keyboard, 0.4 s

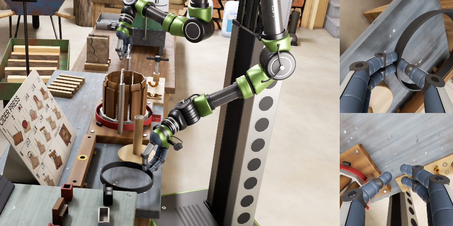R -150 702 1955, 0 100 0, 38 0 93, 14, tips 0 -16 145, 12 15 147, -12 15 147. L -3 862 1312, -35 87 -34, -63 -49 -60, 0, tips 0 8 145, 12 -6 146, -12 -6 146. Base. Camera 905, 4 44 90, 100 -8 0

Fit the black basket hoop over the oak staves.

R> x1 L> d14 r71 w15 e2
